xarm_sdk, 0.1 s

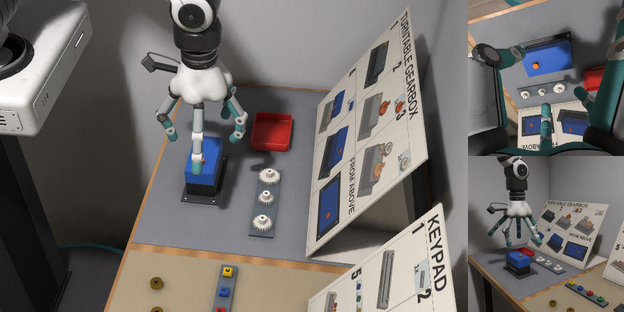R 425 3 137, 0 0 -100, 93 36 0, 98, tips 0 -57 147, 113 -36 129, 33 46 147, -33 46 147, -113 -36 129. Camera 589 -782 835, -10 71 -69, 99 12 -2
arm.set_servo_cartesian([425.3, 2.8, 136.7, 180.0, -0.1, 111.3])
arm.set_gripper_position(527)
arm.move_thumb(0.0, -57.3, 147.1)
arm.move_index(113.1, -36.5, 128.6)
arm.move_middle(33.3, 46.0, 146.9)
arm.move_ring(-33.4, 46.0, 146.9)
arm.move_little(-112.9, -36.5, 129.1)

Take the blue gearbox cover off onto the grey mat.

arm.set_servo_cartesian([424.7, 4.9, 123.0, 180.0, -0.1, 102.3])
arm.set_gripper_position(480)
arm.move_thumb(0.0, -52.3, 147.1)
arm.move_index(113.7, -36.6, 129.1)
arm.move_middle(30.3, 42.1, 146.9)
arm.move_ring(-30.4, 42.0, 146.9)
arm.move_little(-113.3, -37.1, 128.7)
